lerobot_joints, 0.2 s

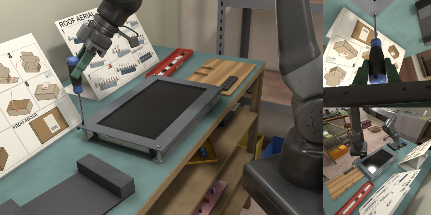R joints -55 26 77 28 45 -47, 385 505 210, 3 64 -77, -100 3 -1, 32. Torso joints 354. Base. Camera -507 599 549, 83 -30 -47, -36 -93 -4
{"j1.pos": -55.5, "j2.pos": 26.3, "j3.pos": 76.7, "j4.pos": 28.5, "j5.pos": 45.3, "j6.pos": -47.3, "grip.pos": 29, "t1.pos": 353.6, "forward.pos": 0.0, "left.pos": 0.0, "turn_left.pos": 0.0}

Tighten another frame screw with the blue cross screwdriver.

{"j1.pos": -58.2, "j2.pos": 25.3, "j3.pos": 79.9, "j4.pos": 21.4, "j5.pos": 38.5, "j6.pos": -33.5, "grip.pos": 1, "t1.pos": 353.3, "forward.pos": -0.1, "left.pos": 0.0, "turn_left.pos": 0.0}
